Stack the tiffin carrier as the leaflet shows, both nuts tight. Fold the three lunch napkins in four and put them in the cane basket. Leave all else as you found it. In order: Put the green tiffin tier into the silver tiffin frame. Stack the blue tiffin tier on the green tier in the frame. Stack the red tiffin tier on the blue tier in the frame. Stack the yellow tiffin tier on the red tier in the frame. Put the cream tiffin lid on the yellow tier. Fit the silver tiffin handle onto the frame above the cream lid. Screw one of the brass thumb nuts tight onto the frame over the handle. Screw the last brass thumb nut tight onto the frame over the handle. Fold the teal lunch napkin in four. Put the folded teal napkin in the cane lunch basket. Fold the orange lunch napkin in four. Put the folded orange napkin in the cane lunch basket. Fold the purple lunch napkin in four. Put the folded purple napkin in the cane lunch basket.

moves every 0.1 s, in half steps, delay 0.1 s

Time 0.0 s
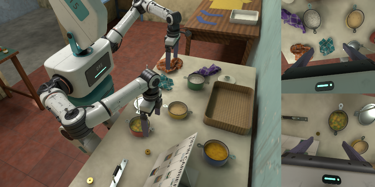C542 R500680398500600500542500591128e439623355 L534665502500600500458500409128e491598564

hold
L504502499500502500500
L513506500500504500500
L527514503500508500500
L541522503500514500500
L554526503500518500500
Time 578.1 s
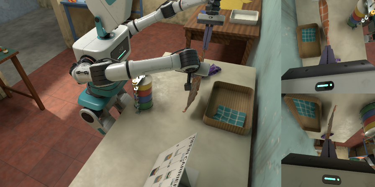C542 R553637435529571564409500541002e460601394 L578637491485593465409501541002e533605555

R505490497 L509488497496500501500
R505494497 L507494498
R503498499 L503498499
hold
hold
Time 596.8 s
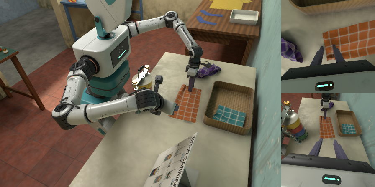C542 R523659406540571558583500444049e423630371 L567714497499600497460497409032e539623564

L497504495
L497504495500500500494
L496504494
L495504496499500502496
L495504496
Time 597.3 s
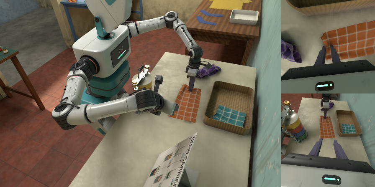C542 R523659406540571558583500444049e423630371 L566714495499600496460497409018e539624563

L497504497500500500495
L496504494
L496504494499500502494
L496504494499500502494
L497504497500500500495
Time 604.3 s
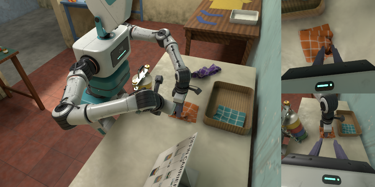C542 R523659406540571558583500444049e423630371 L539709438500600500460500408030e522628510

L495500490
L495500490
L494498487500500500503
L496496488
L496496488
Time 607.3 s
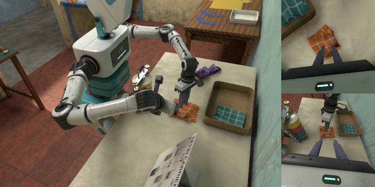C542 R523659406540571558583500444049e423630371 L545700446495600497423494437029e529626521

L508514513499532504500
L508512513497530503500
L508514513497528501500
L507516511497524501500e504502506
L504516508497518501500e504504506
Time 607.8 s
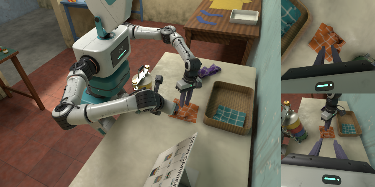C542 R523659406540571558583500444049e423630371 L547704450491600496408491461026e531629523

L503516505
L501520503500504500500
L502522501
L500522500
L500520500
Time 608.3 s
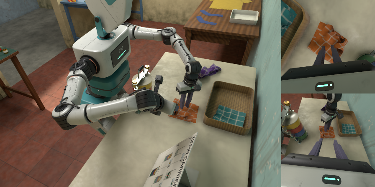C542 R523659406540571558583500444049e423630371 L548709450491600496407490466026e531632524

L500518500
L500512500
L500508500500500500510
L497502497
L491500495500500500522
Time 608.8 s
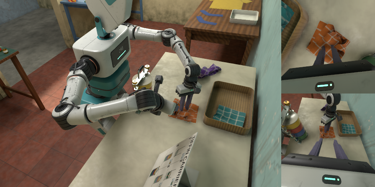C542 R523659406540571558583500444049e423630371 L548713450491600496407490466026e531634523

L489498494
L487498494500500500533
L487498494
L489498494500500500511
L489498494
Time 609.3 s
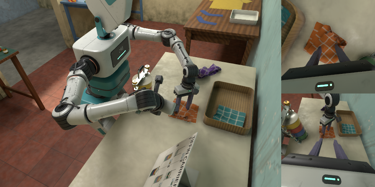C542 R523659406540571558583500444049e423630371 L544712448491600496407490465070e531634523

L489498494500500500511
L489498494
L489498494500500500511
L489500494
L489500494500500500512
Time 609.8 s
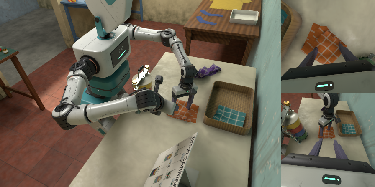C542 R523659406540571558583500444049e423630371 L542712447491600496407490465092e530633522

L489500494
L489498494500500500511
L489498494
L489498494500500500511
L489500494e496492492
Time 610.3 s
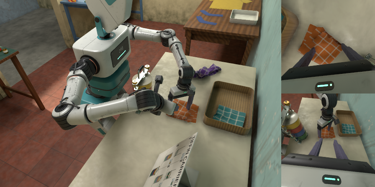C542 R523659406540571558583500444049e423630371 L539711445491600496407490465126e530633521

L489500494
hold
hold
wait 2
L500496500
L500490500
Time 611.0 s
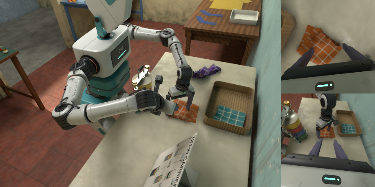C542 R523659406540571558583500444049e423630371 L537711445491600496407490465126e529632520

L500482500500498500500
L498478499500496500492
L499480497501490498500
L499484496503484497479
L500490494503478497500
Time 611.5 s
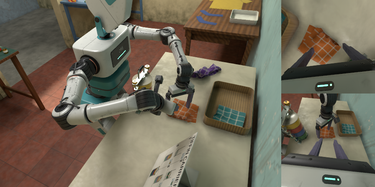C542 R523659406540571558583500444049e423630371 L537706444493600497409492458123e529629520

L501496492504472495470
L501498492504470495500
L501498492504468495487
L501498492503468492500
L501498492503470492488e488486485
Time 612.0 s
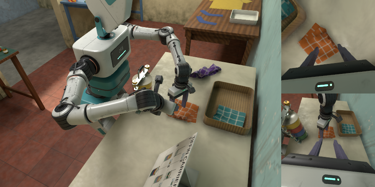C542 R523659406540571558583500444049e423630371 L537705442498600499423497436080e527627516

L499498491504470495500
L501496492504468495487
L498498493504470493500
L500500494504472493490
L498502493504474495500
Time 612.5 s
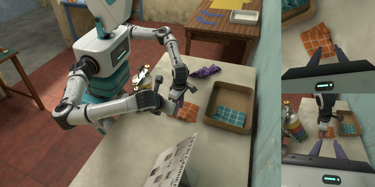C542 R523659406540571558583500444049e423630371 L537704440504600503445504416046e522626511

L500506494501478496500
L499514496501486496500
L499520496501492498500
L499522497
L500522500
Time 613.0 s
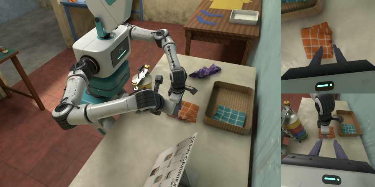C542 R523659406540571558583500444049e423630371 L537708438506600505459507409045e520628508

L500520500
L503518499
L505514497
L508510496
L510506495
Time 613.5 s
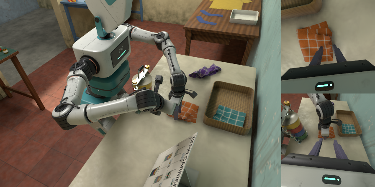C542 R523659406540571558583500444049e423630371 L537713438506600505459507409045e520632507

L510502495
L510500495
L510500495
L508500496
hold
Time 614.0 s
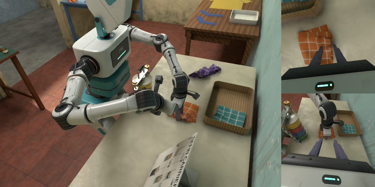C542 R523659406540571558583500444049e423630371 L540713437506600505459507409045e518633505

L503500499
hold
hold
hold
hold
Le504514501
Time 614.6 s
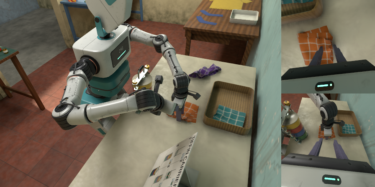C542 R523659406540571558583500444049e423630371 L541713437506600505459507409045e518634505

Le507526504
Re500500500 L500500500e504530506
Le502530501
Le501530504
L501502503
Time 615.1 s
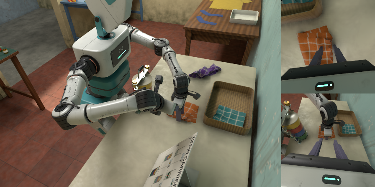C542 R523659406540571558583500444049e423629371 L541713436506600505459507409045e519641506

L500504500497500503500
L503504497
L508502496
L510502495
L513502494
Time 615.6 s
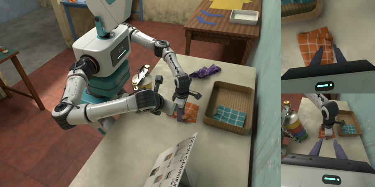C542 R523659406540571558583500444049e423629371 L542714436504600504459505409045e519642506

L510502495
L505504497500500500495
L502506501
L503506503501500498491
L504504506
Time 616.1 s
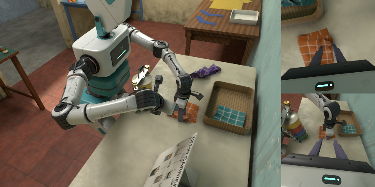C542 R523659406540571558583500444049e423629371 L543714435504600503458505409045e518642505

L506506506501498498486
L506506508503498499500
L508504509503500497481
L506504508
L502504507503500499495
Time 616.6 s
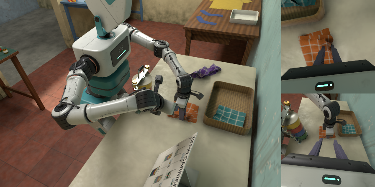C542 R523659406540571558583500444049e423629371 L544714437506600504459506409023e519642506

L502504507
L503506505503500499494
L504504508
L502504507502500501495
L504506508
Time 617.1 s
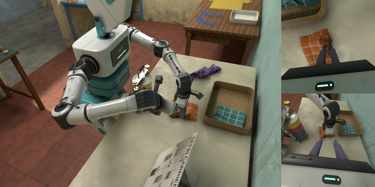C542 R523659406540571558583500444049e423629371 L545714438506600506459508409013e519642506

L502506507500500500493
L504506508501498498493
L504506508
L504506508502500501500
L504506508
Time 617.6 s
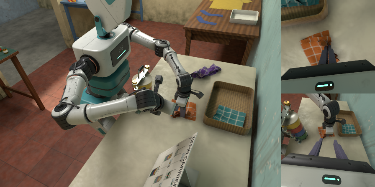C542 R523659406540571558583500444049e423629371 L545714439506600506459508409004e520642507

hold
hold
hold
L501500503500500500500
L501492504498500499500
L501484504496500499500
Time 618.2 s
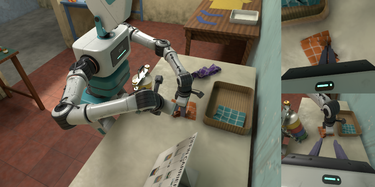C542 R523659406540571558583500444049e423629371 L545712440506600505459507409003e522642509

L501478504494500498500
L503474505494500500500
L503472505494500500500
L502470507496500501500
L501470509496500501500
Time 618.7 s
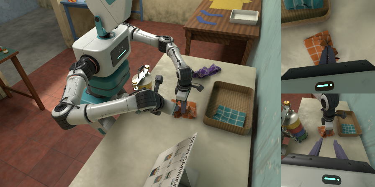C542 R523659406540571558583500444049e423629371 L546706442507600500459503409003e527639515

L501474509496500501500
L501480509
L501490504498500499500
L500496500
hold
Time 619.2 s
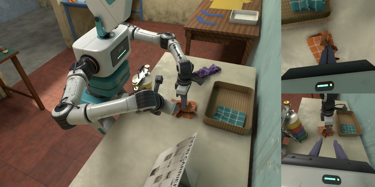C542 R523659406540571558583500444049e423629371 L546701443507600497459500409003e529637519

hold
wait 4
L500504500
L500508500500498500500
L500512500499494502500
L499516497501492503500
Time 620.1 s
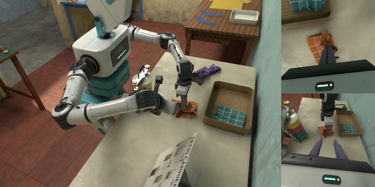C542 R523659406540571558583500444049e423629371 L546702443507600497460500408003e529638519

L499522497502492501500
L499524497500492500500
L501524498500490500500
L501524498502490501500
L499524497502492501500
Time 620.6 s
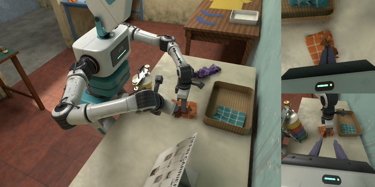C542 R523659406540571558583500444049e423629371 L546708443506600499468501405003e527642517

L499520497500492500500
L498512499500494500500
L498508499500496500509
L499506496
L499504491500500500517
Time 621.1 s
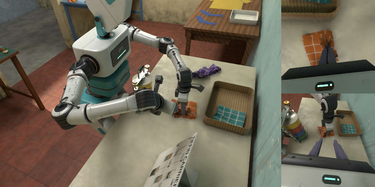C542 R523659406540571558583500444049e423629371 L546712442506600500474501404005e526643516

L497500489
L497498491498500499509
L497498491
L499500491497500501508
L497500489
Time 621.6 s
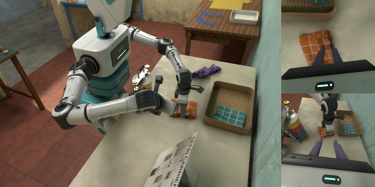C542 R523659406540571558583500444049e423629371 L545712439506600499473500404037e525643514

L497500491
L499496491496500501500
L499490491493500502496
L497492491493500502500
L496494488493500502488
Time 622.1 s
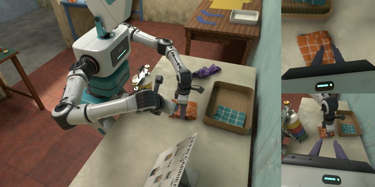C542 R523659406540571558583500444049e423629371 L545711437504600495473496404038e525643514

L496496488495502503500
L498496487495502503494
L496498486494500500500
L494496485496500501500
L496490486497500501500
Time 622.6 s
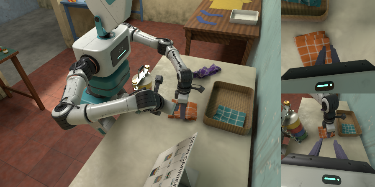C542 R523659406540571558583500444049e423629371 L543710433503599489473491404020e525644513

L496484486497500501500
L497478495
L501472503500500500503
L503472511
L500476519502500501504
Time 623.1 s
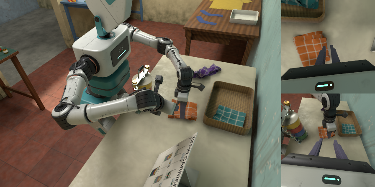C542 R523659406540571558583500444049e423629371 L543704432502599488473489404020e525641513

L501476528504500501500
L504476533506500500500
L507480536
L508486534504500501500e518488529
L505494523
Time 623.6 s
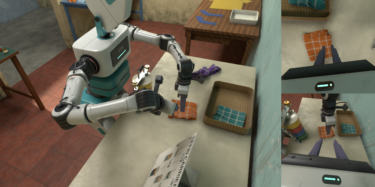C542 R523659406540571558583500444049e423630371 L544698440502600491473492404024e530638520

hold
hold
L500500500
hold
L499500502500504500500
L497502503501508498503
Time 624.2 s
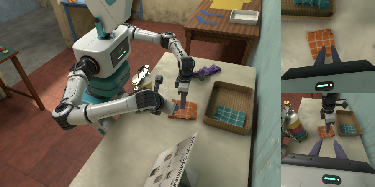C542 R523659406540571558583500444049e423630371 L544698442502600492473493404024e530638521

L494504504501516498500
L494504504503522499505
L494504506503526499500
L491504508503530499500
L491504509503532499500
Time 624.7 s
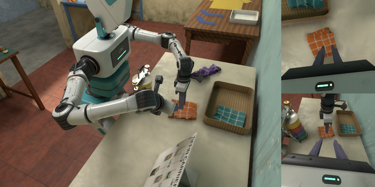C542 R523659406540571558583500444049e423630371 L543699443502600494455495411029e531638522

L491506508503532499503
L491506508503532499500
L491504508503530499500
L491504509501530498500
L491506509503530499503
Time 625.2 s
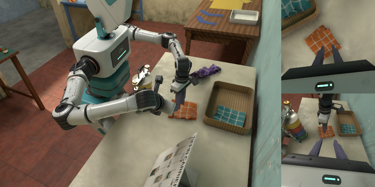C542 R523659406540571558583500444049e423630371 L540700446502600495428498431032e532639524

L491506508503532499500
L491504508503532499500e503496505
L493504508503530499500e503492509
L491504508503530499504
L491504508503530499500
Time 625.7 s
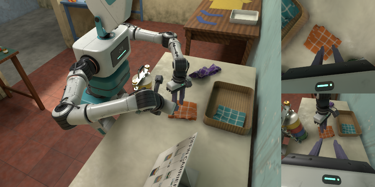C542 R523659406540571558583500444049e423630371 L538701448502600497412500453039e532639525

L491504508503532499500
L491504508503532499500
L491504508503530499503
L492506510501530498500
L492506510501530498500
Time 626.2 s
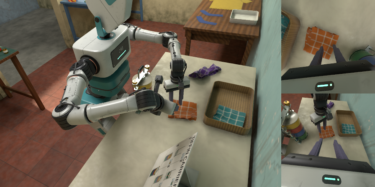C542 R523659406540571558583500444049e423630371 L535703450503600498401502485042e533639527

L491504508503532499500
L491504508503532499503
L491504508503530499500
L493506508503528499500
L494508506503524499500
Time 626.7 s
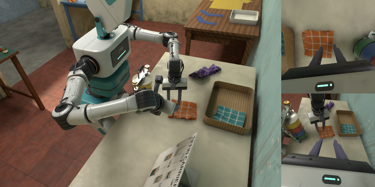C542 R523659406540571558583500444049e423630371 L533704452504600499401504512045e534640528

L494512504502516501500
L497516501500510500500
L499518502
L500518500
L500520500500500500500
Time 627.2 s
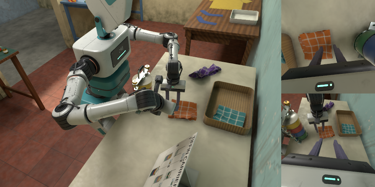C542 R523659406540571558583500444049e423630371 L532708453504600499403504523045e534642529

L500520500e500502500
L500518500
L500516500
L498516499
L500512500
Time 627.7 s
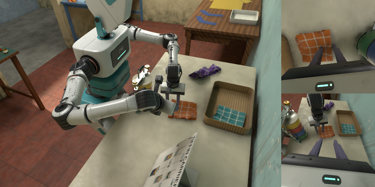C542 R523659406540571558583500444049e423630371 L532713453504600499403504523045e534644529

L500508500
hold
L500504500500500500497
L503504499
L505504497500500500492
L507504498
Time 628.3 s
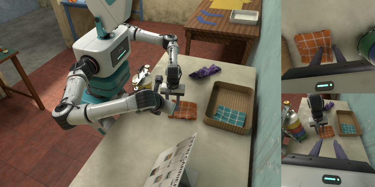C542 R523659406540571558583500444049e423630371 L532714453504600499403504523045e533644529

L507502498500500500487
L504502499500500500500
L504504499500500500495
L507504498
L507504498501500498494
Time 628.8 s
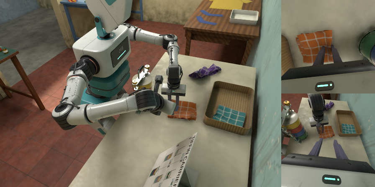C542 R523659406540571558583500444049e423630371 L534714453504600499403504523027e533644528

L506504500
L506504500500500500495
L508504501
L506504500500500500495
L507504498
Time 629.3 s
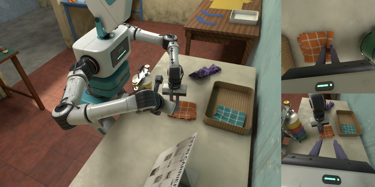C542 R523659406540571558583500444049e423630371 L535714452505600499403505524013e533644528

L507504498501500498493
L509504499500500500493
L508504501500498500495
L506504500500498500495
L504504499
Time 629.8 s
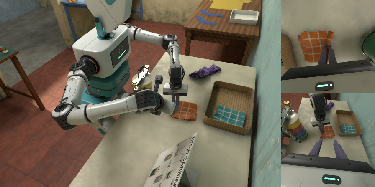C542 R523659406540571558583500444049e423630371 L536714452505600499403506523005e533644528

L504504499
hold
hold
hold
L502498501
L502492501501502498500
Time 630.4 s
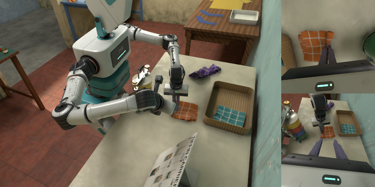C542 R523659406540571558583500444049e423630371 L537714452505600499403506523004e533644528

L504484499
L506478500499502497490
L507474498499504497500
L509474499499504497500
L511474497
